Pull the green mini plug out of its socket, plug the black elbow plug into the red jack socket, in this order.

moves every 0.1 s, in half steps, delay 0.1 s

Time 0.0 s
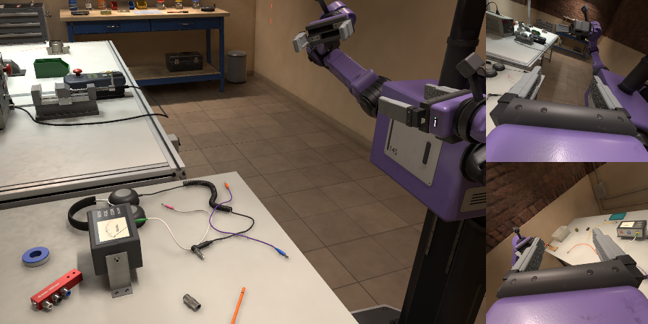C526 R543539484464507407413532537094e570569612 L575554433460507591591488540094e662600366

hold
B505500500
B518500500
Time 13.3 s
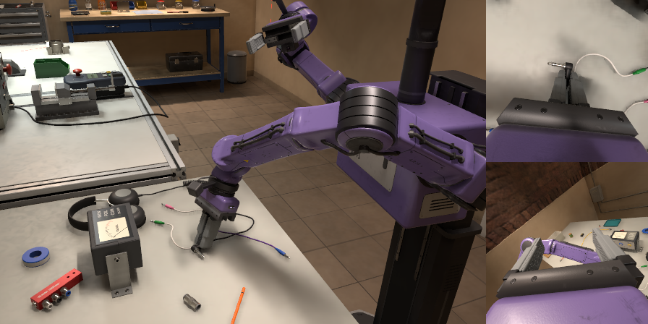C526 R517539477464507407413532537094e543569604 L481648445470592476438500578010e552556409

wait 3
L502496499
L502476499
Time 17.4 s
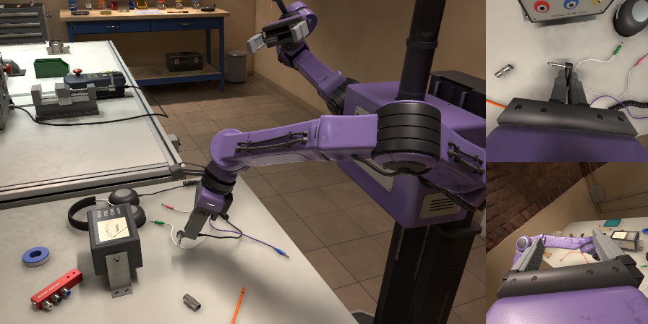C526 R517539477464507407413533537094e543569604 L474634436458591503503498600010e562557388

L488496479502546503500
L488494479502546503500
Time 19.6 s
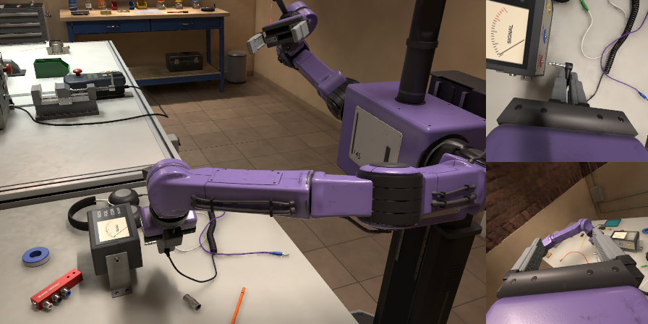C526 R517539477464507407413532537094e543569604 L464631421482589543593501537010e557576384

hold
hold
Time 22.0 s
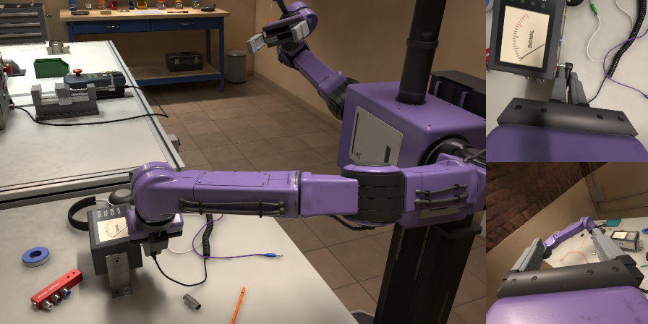C526 R517539477464507407413532537094e543569604 L458631419481588543593502538020e553579389

L499498498
L504484492498500501500
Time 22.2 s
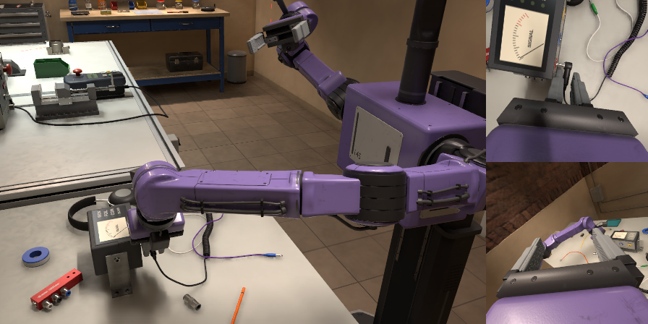C526 R517539477464507407413532537094e543569604 L458631419480588542592503538018e553578388

L509470489495500503500
L514472500485498510500
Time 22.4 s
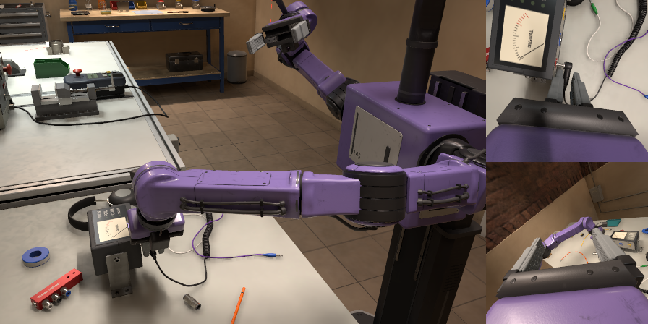C526 R517539477464507407413533537094e543569604 L459630419480588542592503538018e554577388

L518488519475498517500
L520502537467496522500
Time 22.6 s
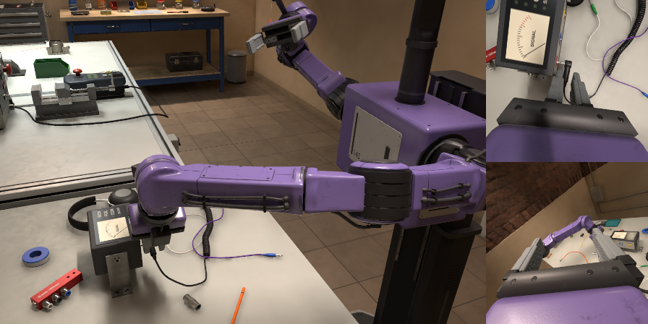C526 R517539476464507407413533537094e543569604 L460628418477590538592507538018e556574385

L519508543463496524500e528448491
L518514541467498522500e522452500
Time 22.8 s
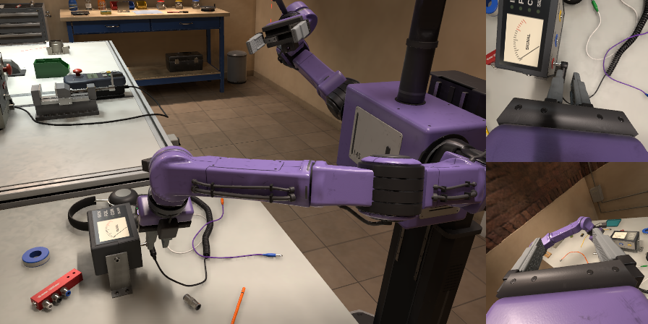C526 R517539476464507407413532537094e543569604 L461628421471591529591517538018e559570384

L515522533473498521500
L505526518
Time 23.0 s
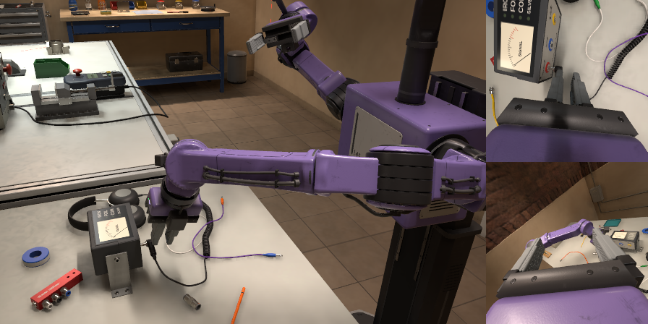C526 R517539477464507407413533537094e543569604 L463629425464591519589527536018e560566384

L496526505492500506500
L485518496
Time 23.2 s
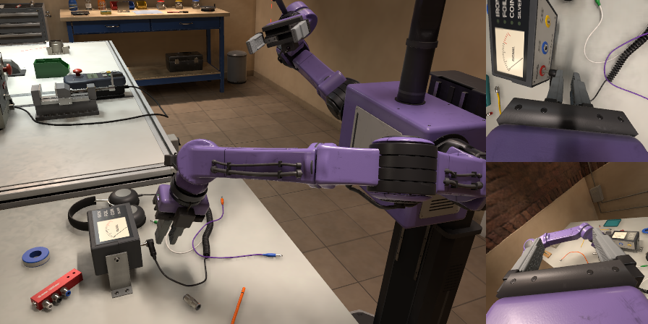C526 R517539477464507407413532537094e543569604 L463631427461591515588532536018e560566385

L478510493
L474502491
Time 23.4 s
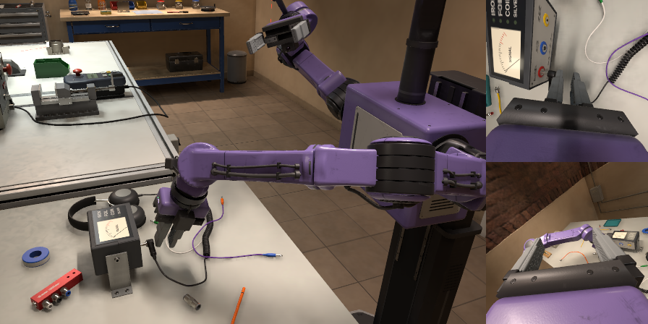C526 R517539476464507407413532537094e543569604 L462633426461591514588532535018e559567386

L471500488
L464500486
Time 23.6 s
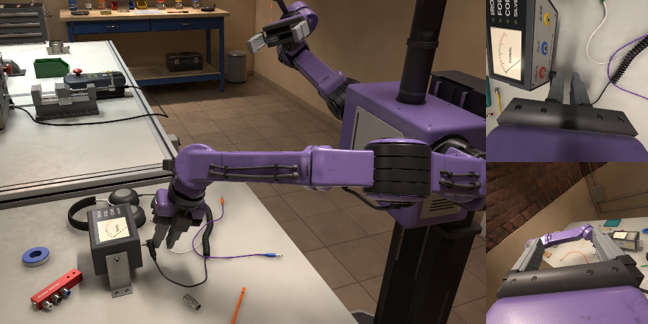C526 R518538477464507407413532537094e543569604 L461633426462591514588531535017e558568387

L461500485
L468500488
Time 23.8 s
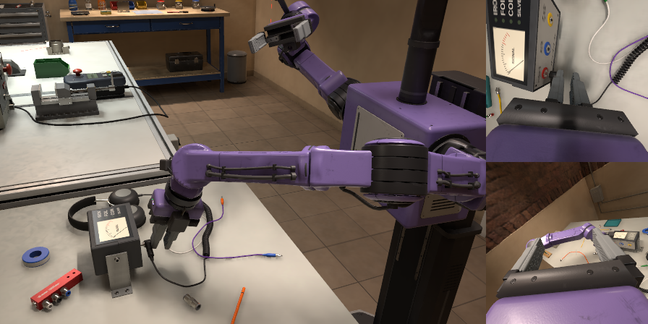C526 R518538477464507407413532537094e543569604 L459633425462591515588531535017e556569388

hold
hold
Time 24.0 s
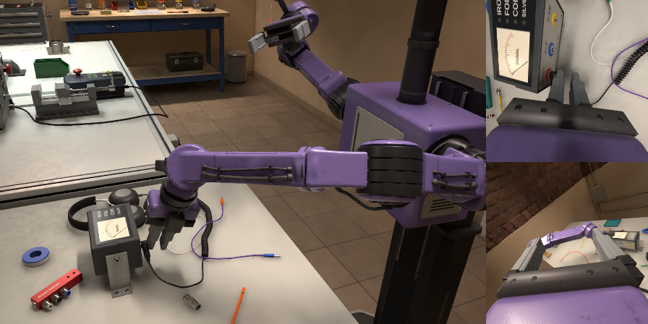C526 R518538477464507407413532537094e543569604 L459633425463592515589530535016e556569388

hold
hold
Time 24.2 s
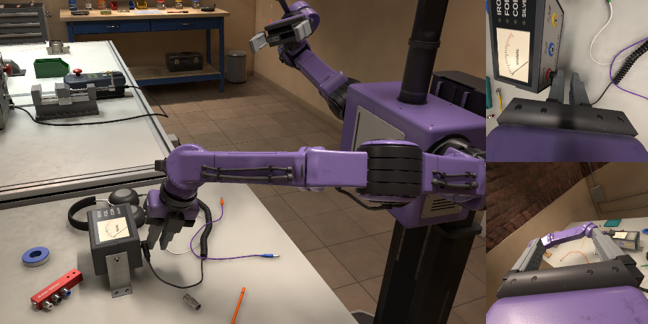C526 R518538477464507407413532537094e543569604 L459633425463592515589530535016e556569389

hold
L496498498
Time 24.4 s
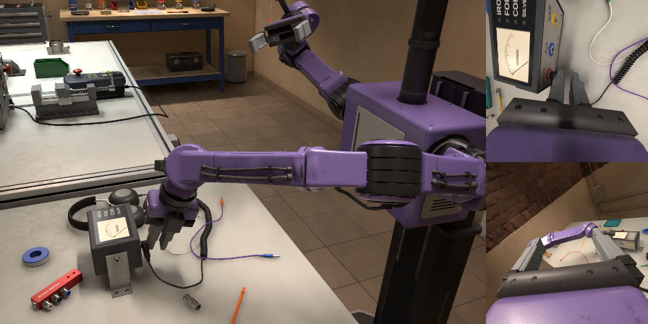C526 R518538477464507407413532537094e543569604 L459633425463592515589530535016e556569389

L513494506499500506507
L531484510
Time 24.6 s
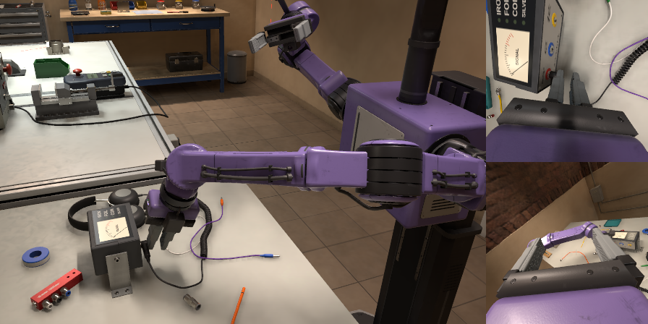C526 R517539477464507407413532537094e543569604 L459633425463592515589530535022e557568387

L547470512499500506517
L564450513
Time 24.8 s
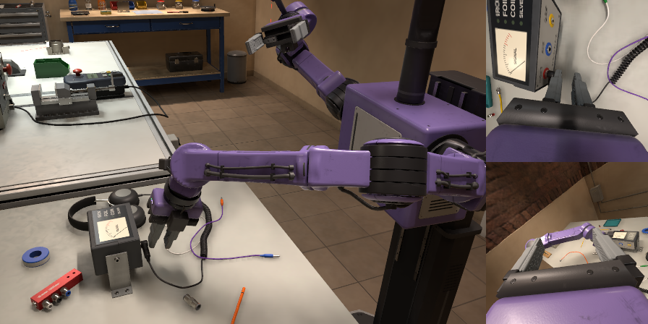C526 R516539476464507407413533537094e543569604 L462632426462591514588532535039e559566385

L570432508499500503515
L569426507
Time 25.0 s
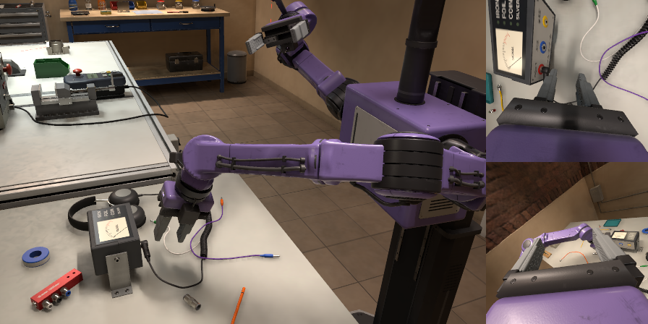C526 R517539477464507407413532537094e543569604 L468626427460591514588533535054e564562382

L564428503502500499506
L553438500501500497500
